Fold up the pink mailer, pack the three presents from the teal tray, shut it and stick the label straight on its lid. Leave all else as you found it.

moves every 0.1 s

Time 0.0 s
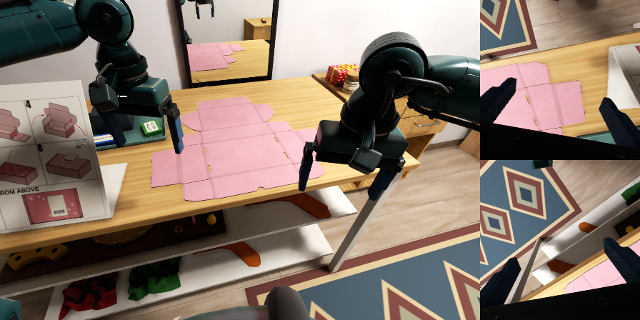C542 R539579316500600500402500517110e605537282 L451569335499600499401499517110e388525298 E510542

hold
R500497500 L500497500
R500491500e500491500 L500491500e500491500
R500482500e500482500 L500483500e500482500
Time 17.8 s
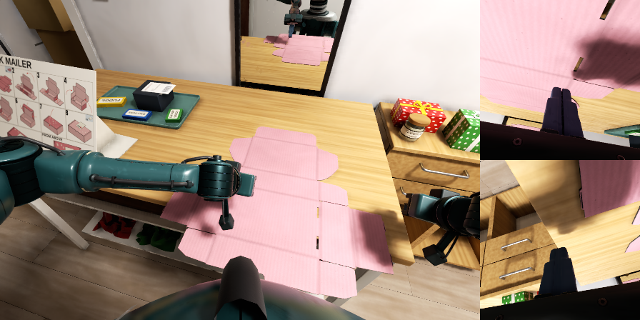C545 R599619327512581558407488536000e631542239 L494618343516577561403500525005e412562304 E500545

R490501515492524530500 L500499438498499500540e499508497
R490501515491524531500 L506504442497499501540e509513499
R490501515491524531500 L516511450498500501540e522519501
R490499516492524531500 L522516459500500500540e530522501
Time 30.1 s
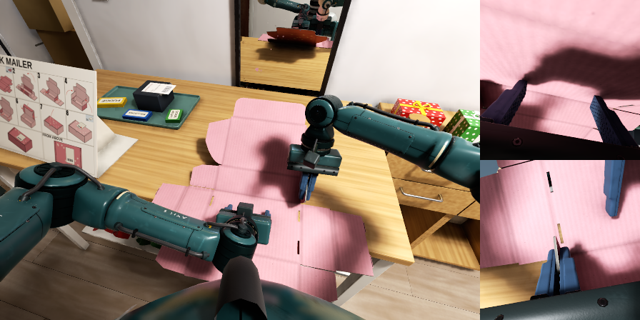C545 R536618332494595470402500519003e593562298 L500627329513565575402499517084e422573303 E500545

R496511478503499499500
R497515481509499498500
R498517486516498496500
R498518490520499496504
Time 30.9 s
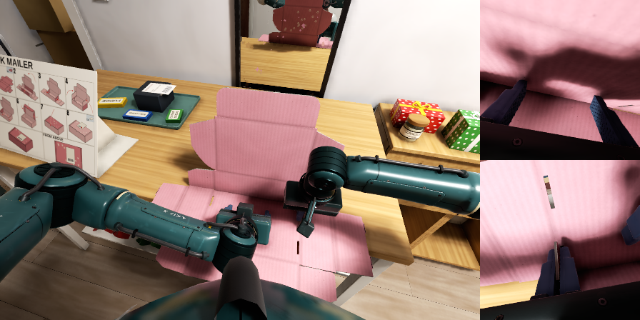C545 R535627324503599516402500518003e603566289 L500627330513565575402499517084e422573303 E500545

R500522501
R500517502
hold
hold
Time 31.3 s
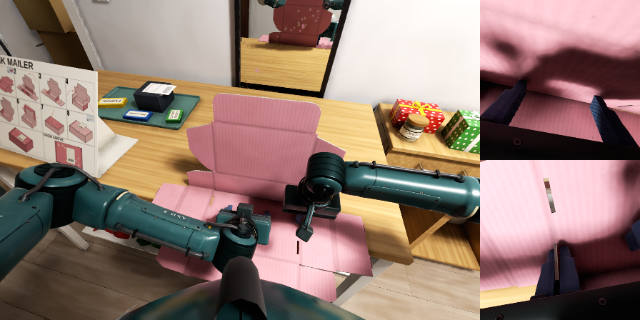C545 R535629324503599516402500517003e603567289 L500627330513565575402499517084e422573303 E500545

R500514502499500501490e499502500 L501498487495501500489
R500513502 L500487476493502499475
L486481484492503494500
L467485494489505490473e442477489
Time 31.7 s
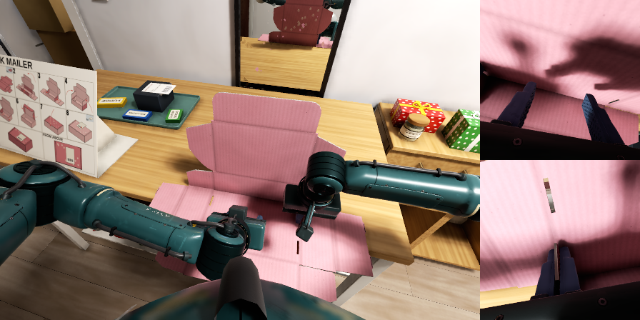C545 R534628324503599516402500518003e603566289 L496621322519572567402506521058e417571303 E500545

L453490504486506486500e422465476
L447494511484505484475e418461461
L449495514485505485500
L455496514486505486500
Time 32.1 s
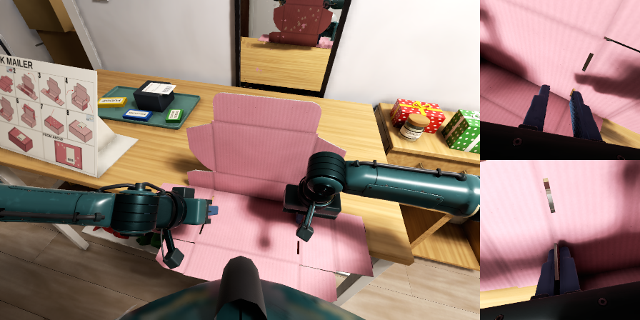C545 R535628324503599516402500518003e603566289 L474618326540578548408532524028e384556288 E500545

L460497515487505486487e464466465
L470498516489504487500e481467481
L482499516492503490500e494474495
L488501515493502493500
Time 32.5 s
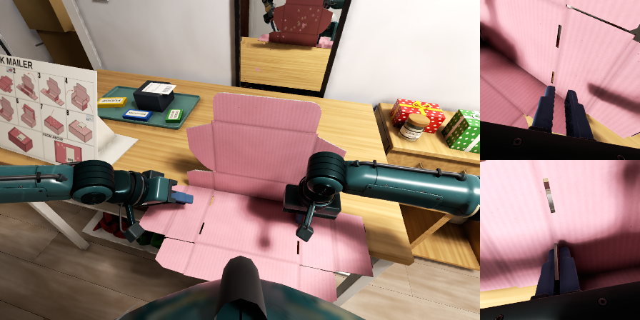C545 R535629324503599516402500518003e603566289 L462617332556575535417551523015e374543278 E500545

L489503515493502494500
L489503516494502494500e499502499
L489502516494502494500e496517493
L489503514493502493500
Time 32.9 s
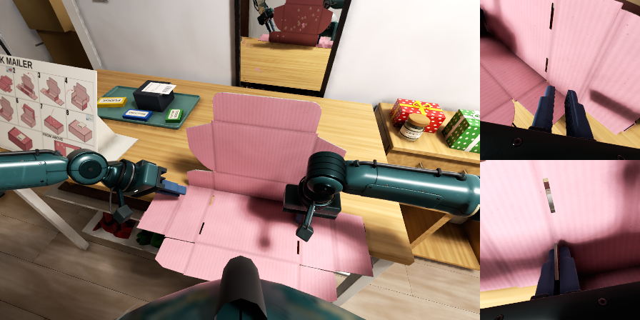C545 R535629324503599516402500518003e603566289 L457618338564572526423561520015e374544278 E500545

L488504518492503492492
L487505529489504489500
L490505538488505487486
L506506538491503489500
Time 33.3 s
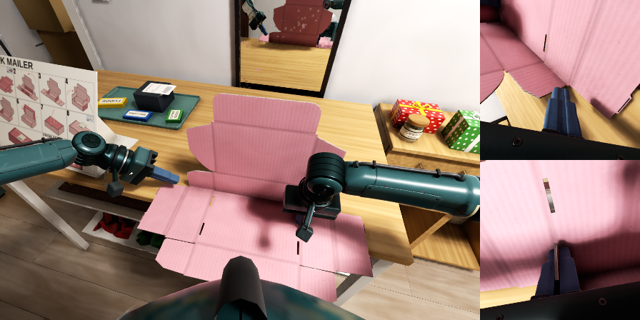C545 R535629324503599516402500518003e603566289 L453620350577563511436576513000e379554281 E500545

L524507531
L531506514
L528504494501499502500
L516502476504497506500e488483494
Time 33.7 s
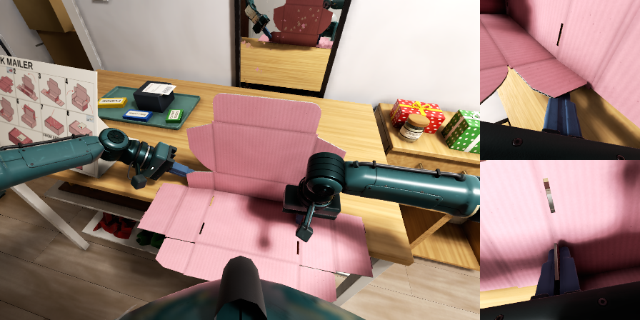C545 R535629324503599516402500518003e603566289 L464621353576563512436575513000e386559289 E500545

L507499464507495510500
L509499469506496509500
L510501480504497506500
L509501489504498505500
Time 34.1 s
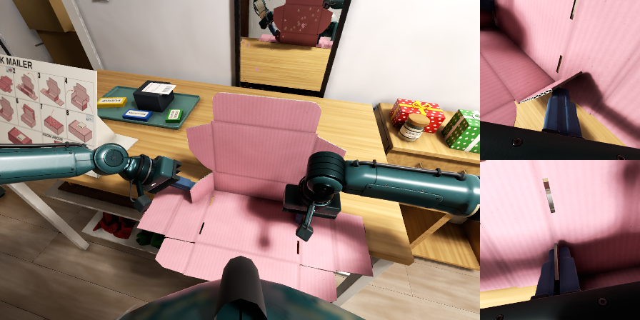C545 R535628324503599516402500518003e603566289 L467620342567570522426566515000e380547285 E500545

L509501490503499505500
L509500490503498504500
L508501490503498505500e513471513
L509500490502499505500e515473513
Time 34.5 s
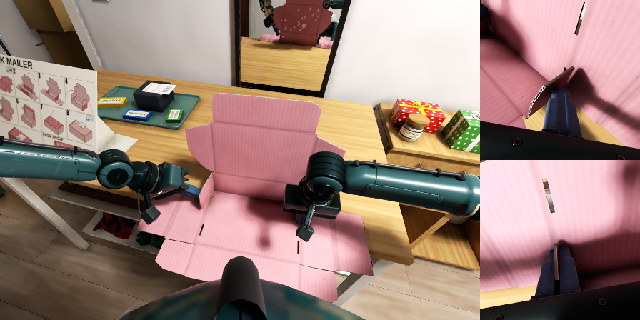C545 R535628324503599516401500517003e603566289 L470620337561574528421559516000e384536290 E500545

L512501491502499505500e512489510
L514502495503499505500e505508505
L515501499504498505500e501520502
L514501500504497506500
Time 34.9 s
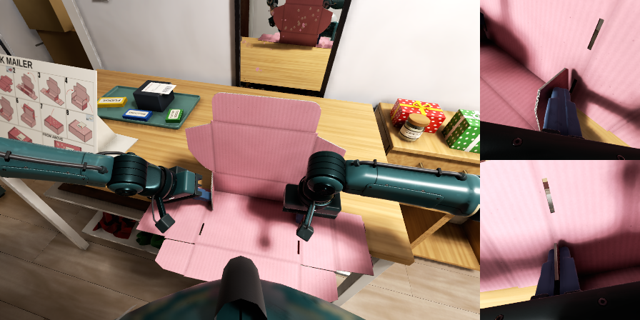C545 R535628324503599516401500517003e603565289 L476619335554577534416552517000e387537293 E500545

L515501499504498506500
L518500502504498506500
L525502510505498507500
L527501514503499510510
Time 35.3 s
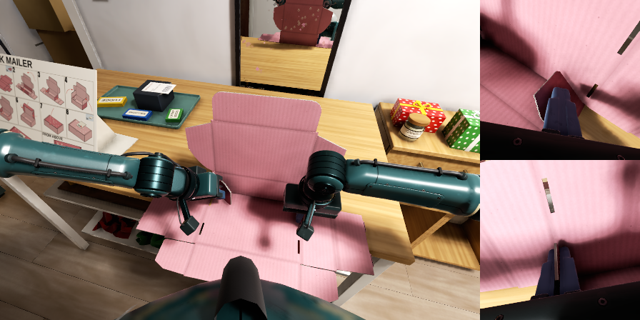C545 R535628324503599516402500517002e603566289 L485620337544580541410541518000e393543298 E500545

L512494506494503513508
L494486498486505514500e517461509
L485481493484505516516e510466503
L482477488486505520500
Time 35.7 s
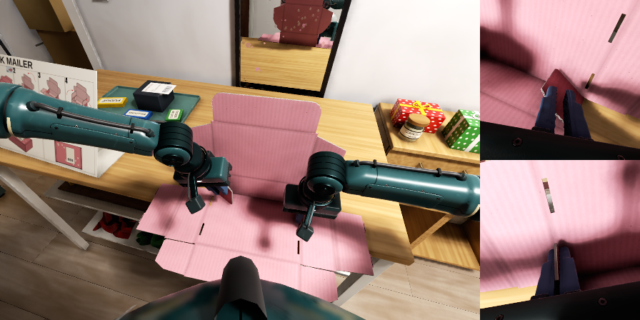C545 R535628324503599516402500517002e603566289 L483613335526594522404522518015e403531303 E500545

L478476488489504521533
L471481491491502520500
L473489495493501514500
L485496499496500507500
